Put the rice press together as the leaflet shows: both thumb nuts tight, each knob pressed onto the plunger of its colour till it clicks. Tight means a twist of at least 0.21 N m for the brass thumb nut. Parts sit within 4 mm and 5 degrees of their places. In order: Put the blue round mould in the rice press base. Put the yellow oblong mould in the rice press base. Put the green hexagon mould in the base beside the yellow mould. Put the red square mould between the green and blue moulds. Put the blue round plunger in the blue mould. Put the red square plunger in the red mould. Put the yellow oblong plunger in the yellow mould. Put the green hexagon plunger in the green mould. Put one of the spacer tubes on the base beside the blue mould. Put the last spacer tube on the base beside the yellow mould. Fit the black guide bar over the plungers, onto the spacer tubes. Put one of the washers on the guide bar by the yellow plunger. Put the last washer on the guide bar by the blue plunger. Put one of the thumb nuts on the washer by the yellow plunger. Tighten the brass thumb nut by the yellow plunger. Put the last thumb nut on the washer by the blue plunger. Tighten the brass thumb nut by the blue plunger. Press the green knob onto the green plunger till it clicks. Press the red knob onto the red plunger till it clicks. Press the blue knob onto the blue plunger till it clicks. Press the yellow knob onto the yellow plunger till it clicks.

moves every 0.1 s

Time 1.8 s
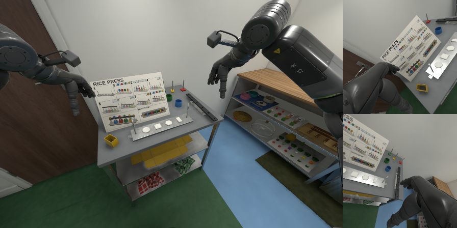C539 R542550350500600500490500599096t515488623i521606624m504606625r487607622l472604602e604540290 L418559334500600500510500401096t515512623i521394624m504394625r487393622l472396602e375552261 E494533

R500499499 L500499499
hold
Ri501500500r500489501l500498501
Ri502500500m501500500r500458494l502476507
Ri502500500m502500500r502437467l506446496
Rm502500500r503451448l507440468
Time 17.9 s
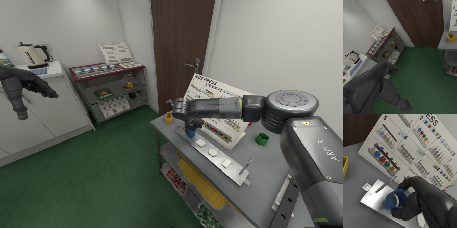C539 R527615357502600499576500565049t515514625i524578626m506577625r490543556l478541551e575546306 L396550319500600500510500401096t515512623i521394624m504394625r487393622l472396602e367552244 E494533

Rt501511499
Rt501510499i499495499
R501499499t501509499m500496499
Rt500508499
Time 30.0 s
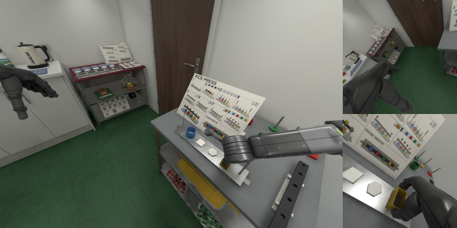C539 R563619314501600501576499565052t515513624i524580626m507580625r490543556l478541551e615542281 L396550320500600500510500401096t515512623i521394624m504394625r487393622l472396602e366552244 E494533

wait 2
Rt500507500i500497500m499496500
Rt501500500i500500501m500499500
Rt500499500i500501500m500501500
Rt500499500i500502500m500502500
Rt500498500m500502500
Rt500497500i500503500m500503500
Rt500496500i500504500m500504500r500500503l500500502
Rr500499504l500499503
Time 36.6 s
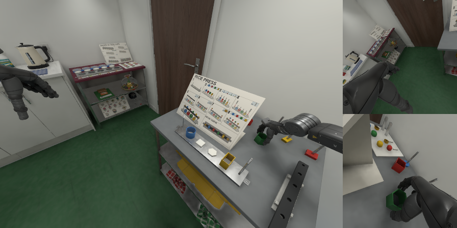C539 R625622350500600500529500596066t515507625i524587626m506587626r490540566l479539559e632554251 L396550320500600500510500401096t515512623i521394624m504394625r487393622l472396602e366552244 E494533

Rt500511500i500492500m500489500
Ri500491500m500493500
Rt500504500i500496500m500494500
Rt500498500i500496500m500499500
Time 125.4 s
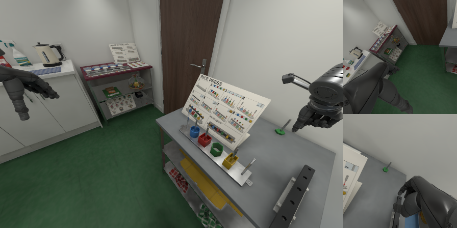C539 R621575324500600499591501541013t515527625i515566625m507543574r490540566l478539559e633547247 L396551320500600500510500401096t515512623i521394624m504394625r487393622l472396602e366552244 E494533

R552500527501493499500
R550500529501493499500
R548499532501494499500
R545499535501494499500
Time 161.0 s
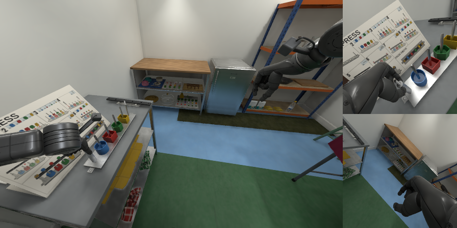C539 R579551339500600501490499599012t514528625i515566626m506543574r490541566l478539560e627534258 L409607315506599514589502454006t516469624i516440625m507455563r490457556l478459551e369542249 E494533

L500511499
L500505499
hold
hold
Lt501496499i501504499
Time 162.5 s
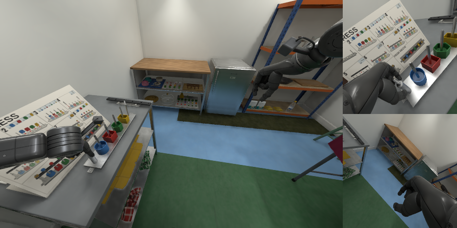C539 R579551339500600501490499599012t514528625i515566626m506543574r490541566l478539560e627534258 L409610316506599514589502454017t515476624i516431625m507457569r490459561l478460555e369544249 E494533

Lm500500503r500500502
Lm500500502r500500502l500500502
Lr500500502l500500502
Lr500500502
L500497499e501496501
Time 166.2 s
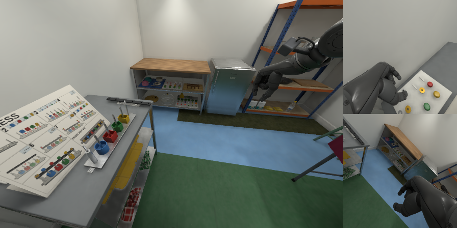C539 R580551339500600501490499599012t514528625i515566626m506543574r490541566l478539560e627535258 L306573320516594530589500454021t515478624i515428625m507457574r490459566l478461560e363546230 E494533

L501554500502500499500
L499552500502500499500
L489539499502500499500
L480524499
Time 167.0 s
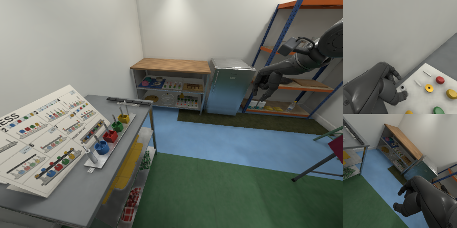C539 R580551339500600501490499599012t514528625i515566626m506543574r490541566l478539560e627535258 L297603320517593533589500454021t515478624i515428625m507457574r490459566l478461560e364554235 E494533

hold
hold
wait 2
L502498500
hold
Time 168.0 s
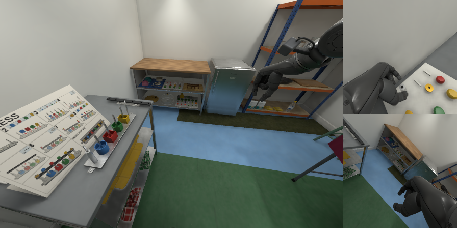C539 R579551339500600501490499599012t514528625i515566626m506543574r490541566l478539560e627535258 L297605320517593533589500454021t515478624i515428625m507457574r490459566l478461560e363554235 E494533

L501518498
L500513499
L501507499
hold
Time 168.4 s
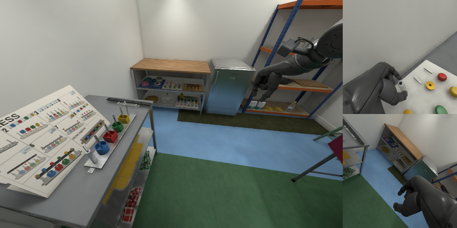C538 R579551340500600500490500599012t514528625i515566626m506543574r490541566l478539560e627535258 L298611320517593534589500455021t515478624i515428625m507457574r490459566l478461560e364555235 E494533

hold
Lt500498500i500502500
Lt500495500i500504500
hold
Lt500496500i500504500
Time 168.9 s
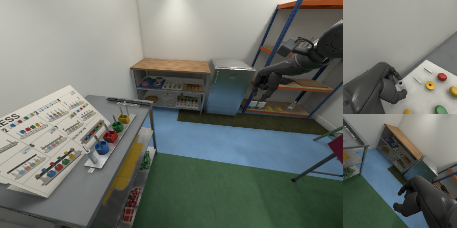C538 R579551340500600501490499599012t514528625i515566626m506543574r490541566l478539560e627535258 L298611320517593534589500455015t515474624i515431625m507457574r490459566l478461560e363555235 E494533

Lt500497500i500504500
Lt500497500i500504500
Lt500497500i500504500
Lt499496500i500504500
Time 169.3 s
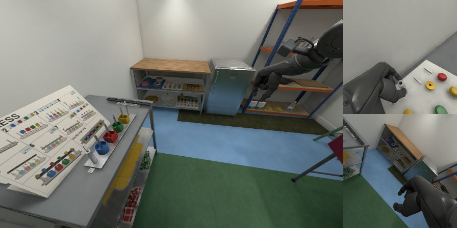C538 R579551340500600501490499599012t514528625i515566626m506543574r490541566l478539560e627535258 L297611320517593534589500455009t515470624i515436625m507457574r490459566l478461560e363555235 E494533

Li500504500
Lt500496500i501504500
Lt500499500i500501500
Lt501495498i501505498m500500499r500500499l501500499
L500497500t501492497i501508497m500500497r500500497l501499497
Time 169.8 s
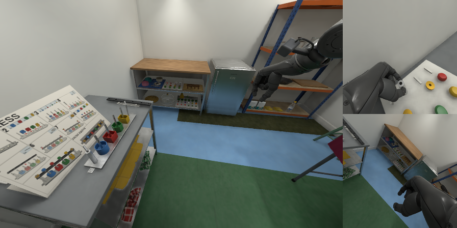C538 R579551340500600501490499599012t514528625i515566626m506543574r490541566l478539560e627535258 L297611320517593534589500455006t515468624i516438625m507456573r490459565l479461559e363555235 E494533

L500490500
L501482500m500500497r500500497l501500497
L502476499m500500497r500500497l500500498
L501476499m500500497l500500498
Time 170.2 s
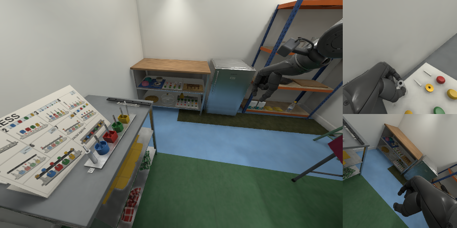C538 R579551340500600501490499599012t514528625i515566626m506543574r490541566l478539560e627535258 L297604320517593534589500455005t515468624i516439625m507456569r490459561l479461555e363554234 E494533

L501484499m500500497r500500497l500500498
hold
Lm500500497r500500497l500499498
hold
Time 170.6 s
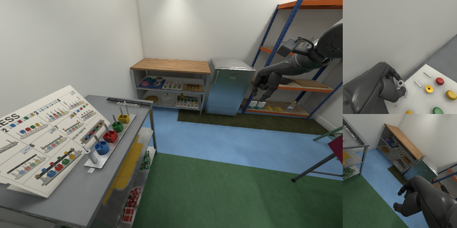C538 R579551340500600501490499599012t514528625i515566626m506543574r490541566l478539560e627535258 L297601320517593534589500455005t515468624i516439625m507456566r491460559l479460553e363553234 E494533

L501498499m500500497r499499498l500499498
L504494502499501500500
L510487507497502501500
L516481512496503503500m500499499r500499499l500499499
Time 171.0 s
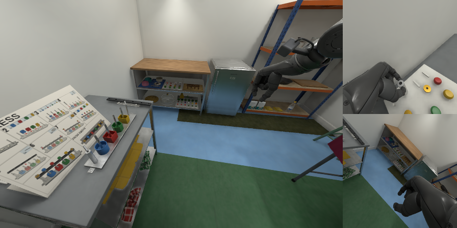C538 R580551340500600501490499599012t514528625i515566626m506543574r490541566l478539560e628535259 L300598322517594531588500453005t515468624i516438625m507456563r490459557l478459551e364552235 E494533

L518478514495503504500
L519478514495504503500
L519477514495504503500
Re500500500 L522474516495505503500e505485511
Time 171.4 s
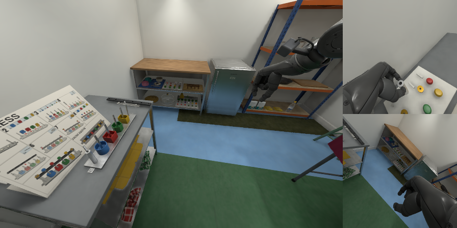C538 R579551340500600501490499599012t514528625i515566626m506543574r490541566l478539560e627535258 L307590328514596524586501448006t515468624i516438625m507455563r490458556l478458551e364548237 E494533

L528467521494508504500
L532462523494510505500
L534460523495511506500
L534459523496512506500
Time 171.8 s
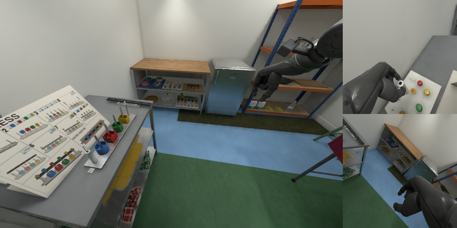C539 R579551339500600500490500599012t514528625i515566626m506543574r490541566l478539560e627535258 L320575337509599514577502436006t515468624i516438625m507455563r490458556l478458551e367541243 E494533

L535458524496513506500
L536459523496512506500
L536460522496511506500e517478521
L537461522495510507500e521476522
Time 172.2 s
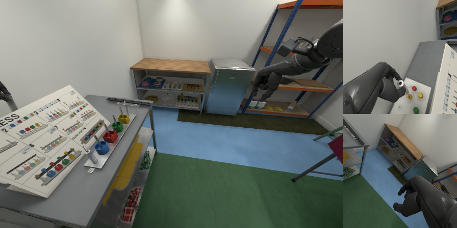C539 R579551339500600500490500599012t514528625i515566626m506543574r490541566l478539560e627535258 L334558347502600507565504424006t515468624i516438625m507455563r490458556l478458551e373533252 E494533

L538461522495508508500e524476524
L540463522495506508500
L542465522494503509500
L543471523494501508500
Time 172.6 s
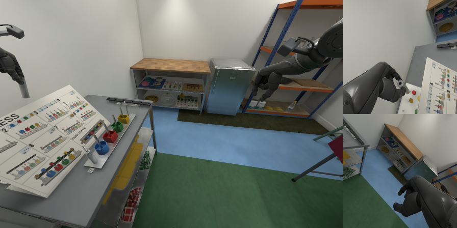C539 R579551339500600500490499599012t514528625i515566626m506543574r490541566l478539560e627535258 L350544356490599499559505419006t515468624i516438625m507455563r490458556l478458551e384523263 E494533

L545476524495498506500
L546486526497496502500
L545498526501495498500
L543510525505495494500
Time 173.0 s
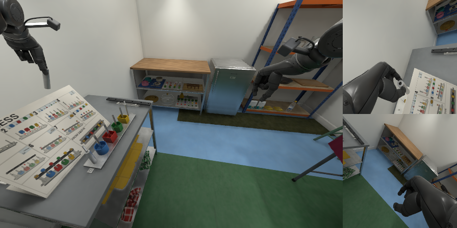C539 R579551339500600500490500599012t514528625i515566626m506543574r490541566l478539560e627534258 L369540367489599497563504422006t515468624i516438625m507455563r490458556l478458551e400520276 E494533

L541518523508495490500e507503508
L538524522509495488500
L537527522510496488500
L538528523511497488500
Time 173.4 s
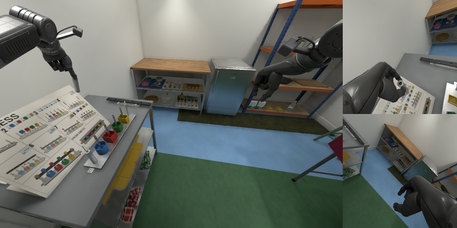C539 R579551339500600501490499599012t514528625i515566626m506543574r490541566l478539560e627535258 L386551378505599509568503427006t515468624i516438625m507455563r490458556l478458551e401523278 E494533

L539527523510498488500
L541527523509498489500
L542525523508499491500
L542524524507499492500
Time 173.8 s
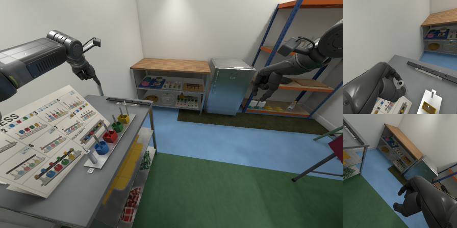C539 R579551339500600500490499599012t514528625i515566626m506543574r490541566l478539560e627535258 L401561388517596521571502429006t515468624i516438625m507455563r490458556l478458551e402529282 E494533

L542523524505498493500e525513518
L540522524504498495500e532512521
L536518523503497497500
L528518517502497498500
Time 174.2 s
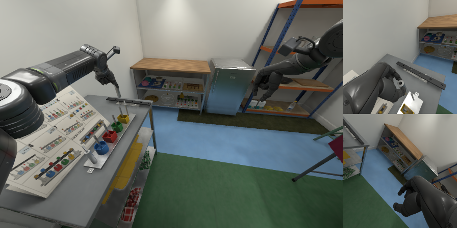C539 R579551339500600500490500599012t514528625i515566626m506543574r490541566l478539560e627535258 L420571400524593527573501432006t515468624i516438625m507455563r490458556l478458551e414534290 E494533

L516519509502498499500
L504515502
hold
hold
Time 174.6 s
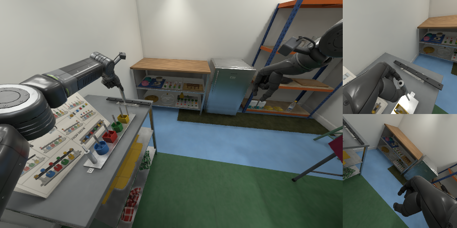C539 R579551339500600501490499599012t514528625i515566626m506543574r490541566l478539560e627534258 L423576401524593529574501433006t515468624i516438625m507455563r490458556l478458551e418538292 E494533

hold
L500499499
hold
hold
hold
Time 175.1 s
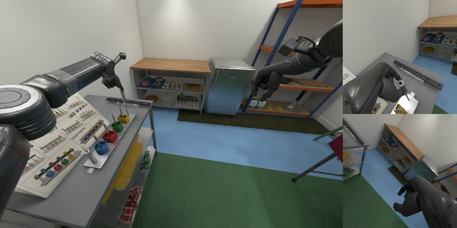C539 R579551339500600500490500599012t514528625i515566626m506543574r490541566l478539560e627535258 L423576401524593529574501433006t515468624i516438625m507455563r490458556l478458551e418538292 E494533

hold
L498498498
L497499497
hold
hold
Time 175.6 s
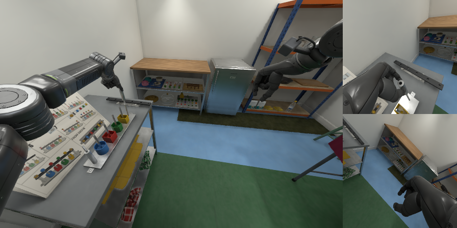C539 R579551339500600500490499599012t514528625i515566626m506543574r490541566l478539560e627535258 L422576401524593529574501433006t515468624i516438625m507455563r490458556l478458551e417538291 E494533

hold
L500501498
L500505498
L499507498
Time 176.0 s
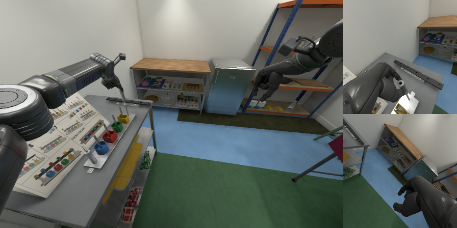C539 R579551339500600500490499599012t514528625i515566626m506543574r490541566l478539560e627535258 L422577401524593529574501433006t515468624i516438625m507455563r490458556l478458551e417538291 E494533

L499506499
hold
hold
hold
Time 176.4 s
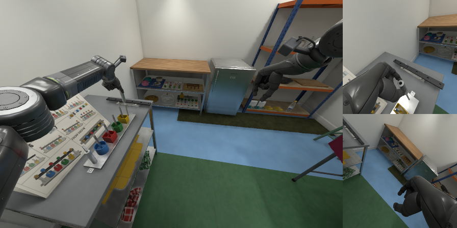C539 R579551339500600500490500599012t514528625i515566626m506543574r490541566l478539560e627535258 L422579401524593529574501433006t515468624i516438625m507455563r490458556l478458551e416539292 E494533

hold
L499499498
L499504498
L499514498
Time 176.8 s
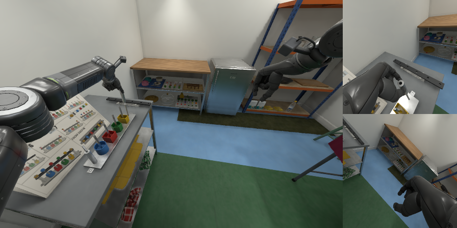C539 R579551339500600501490499599012t514528625i515566626m506543574r490541566l478539560e627535258 L422581401524593529574502433006t515468624i516438625m507455563r490458556l478458551e416539292 E494533

L499522499
L498526499
L498527498
L499530498e500511502
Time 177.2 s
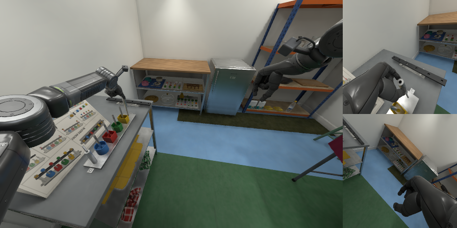C539 R579551339500600501490499599012t514528625i515566626m506543574r490541566l478539560e627534258 L422592401524593529574501433006t515468624i516439625m507455563r490458556l478458551e414544292 E494533

L499529499
L500526499
L499526498
L499525498500500501500
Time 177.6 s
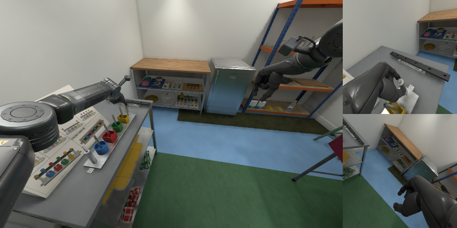C539 R579551339500600500490500599012t514528625i515566626m506543574r490541566l478539560e627534258 L422602401524593529574501433006t515468624i516439625m507455563r490458556l478458551e414549292 E494533

L499521498
L499514499500500500500
L499508499
hold
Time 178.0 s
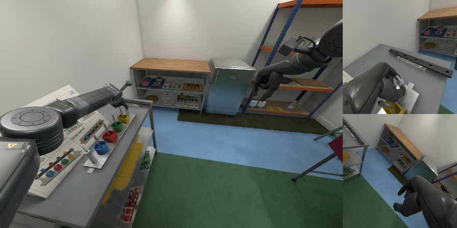C539 R579551339500600500490499599012t514528625i515566626m506543574r490541566l478539560e627535258 L422610401524593528574502433006t515468624i516439625m507455563r490458556l478458551e415553293 E494533

hold
hold
L499502498501500500500
L499505498
L499504498501500500500
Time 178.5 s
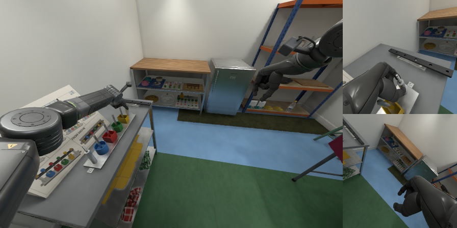C539 R579551339500600501490499599012t514528625i515566626m506543574r490541566l478539560e627535258 L422611401524593529574502433006t515468624i516439625m507455563r490458556l478458551e415553293 E494533

hold
hold
L499499499
hold
Lt500496499i500504499
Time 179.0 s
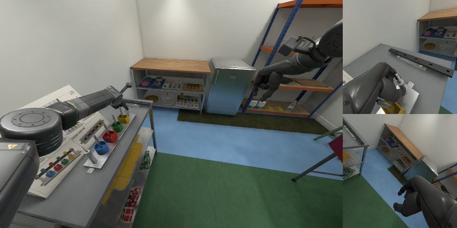C539 R579551339500600500490499599012t514528625i515566626m506543574r490541566l478539560e627534258 L422611401524593530574503433006t515468624i516439625m507455563r490458556l478458551e414553293 E494533

Lt499500500i500500501
Lt500501500i500499500
Lt500502500i500499500
Lt500502500i500498499
Lt500503500i500497500
Lt500504500i500496500m500500501r500500501l500500501
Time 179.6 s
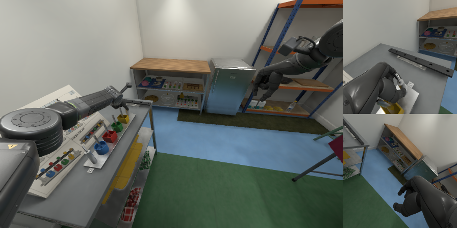C539 R579551339500600500490500599012t514528625i515566626m506543574r490541566l478539560e627534258 L422611401524593530574503433010t515470624i515436625m507455563r490458556l478458551e414553293 E494533

Lt500504500i500496500m500501505r500501504l500501504
Lt500503500i500497500m500502507l500501503
Lt500502500i500498500m499501507r500501507l501502505
Lm499500506l500500503
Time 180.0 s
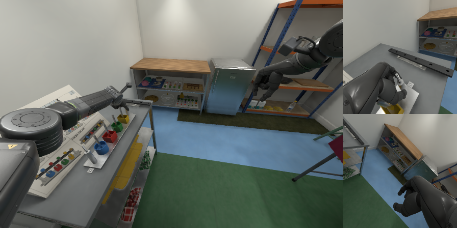C539 R579551339500600500490499599012t514528625i515566626m506543574r490541566l478539560e627534258 L422611401524593530574503433015t515475624i515431625m507457569r490459560l478459554e414553293 E494533

Lm500500502r500500504l500500503
Lm500500502r500500502l500500502
Lm500500502
hold
L499497499m500499501l501500501
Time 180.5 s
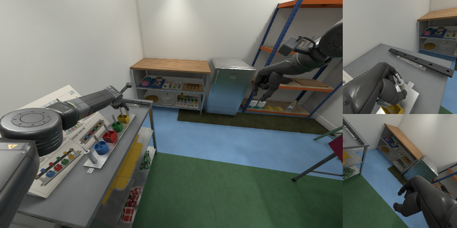C539 R579551339500600500490499599012t514528625i515566626m506543574r490541566l478539560e627534258 L422611401524593530574503433017t515475624i515431625m506457574r490460566l478460558e414553293 E494533

L499490499
L500480499l501501501
L499468498e499482498
L499460498
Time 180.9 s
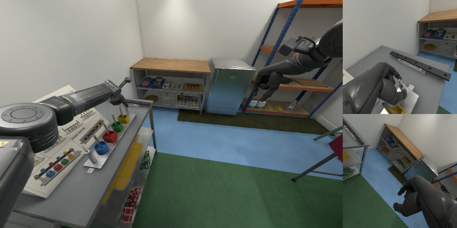C539 R579551339500600500490500599012t514528625i515566626m506543574r490541566l478539560e627535258 L422604401524593530574503433017t515475624i515431625m506456574r490460566l479461559e414549292 E494533

L499459499
L500466498
L500473499
L499481499
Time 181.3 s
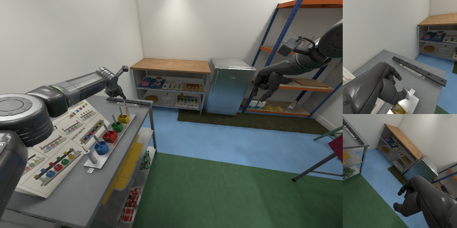C539 R579551339500600500490499599012t514528625i515566626m506543574r490541566l478539560e627535258 L422589401524593530574503433017t515475624i515431625m506456574r490460566l479461559e414543292 E494533

L499490499
hold
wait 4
L500499499
hold
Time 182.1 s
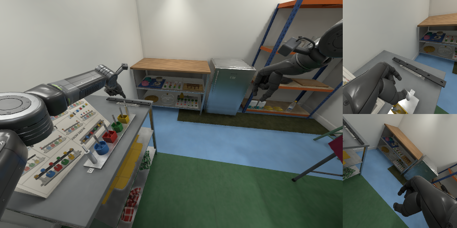C539 R579551339500600500490499599012t514528625i515566626m506543574r490541566l478539560e627535258 L423588401524593530574503433017t515475624i515431625m506456574r490460566l479461559e414542292 E494533

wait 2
Lt500501500i500499500
Lt500505501i500494501m500500504
Lt500515502i501485502m499497521
Lt500527501i504473501m498475542
Lt500530498i506475499m498448544
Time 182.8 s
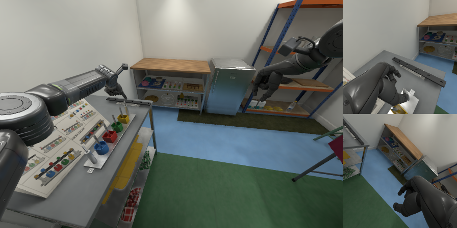C539 R579551339500600500490499599012t514528625i515566626m506543574r490541566l478539560e627535258 L423588401524593530574503433043t515491626i517413627m505452599r490460566l479461559e414542292 E494533

Lt500522497i506483497m501448526
Li505491498m502463507
Lm502483500
hold
